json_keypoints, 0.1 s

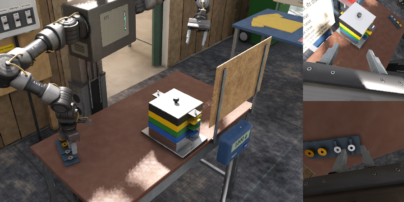R 264 -490 76, -1 0 -100, 93 -38 -1, 35. L 487 209 399, 20 -67 -71, -96 -28 0, 71. Base. Camera 1163 -1184 1049, -47 69 -55, 82 57 1
{"right": {"points": [265.0, -490.8, 195.8, 238.8, -479.9, 76.1, 289.7, -500.8, 75.6]}, "left": {"points": [463.3, 290.0, 484.7, 443.4, 196.3, 399.3, 530.7, 221.9, 399.4]}, "base": [0.0, 0.0, 0.000]}

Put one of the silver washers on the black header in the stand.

{"right": {"points": [250.9, -499.9, 178.7, 226.9, -486.6, 58.7, 275.5, -512.3, 58.7]}, "left": {"points": [463.5, 290.1, 484.6, 443.6, 196.5, 399.2, 530.9, 222.1, 399.2]}}
